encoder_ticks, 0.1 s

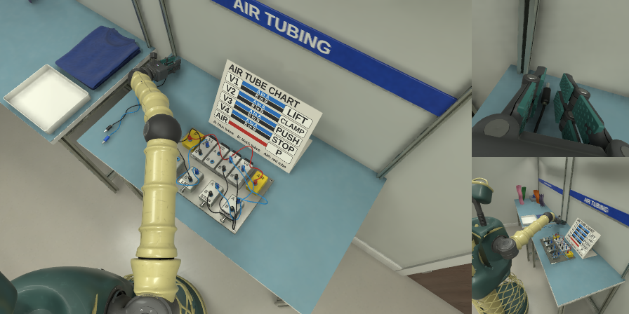R joints 101 2 35 50 -120 -58 -69, 1147 -160 37, 73 -55 -40, -60 -80 0, 24. Torso joints 576. Base. Camera 90 -446 1191, 43 0 -90, -1 -100 0
3196,2071,2446,2617,686,1391,1264,24,576,0,0,2048

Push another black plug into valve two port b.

3189,2068,2442,2610,685,1395,1269,24,576,0,0,2048
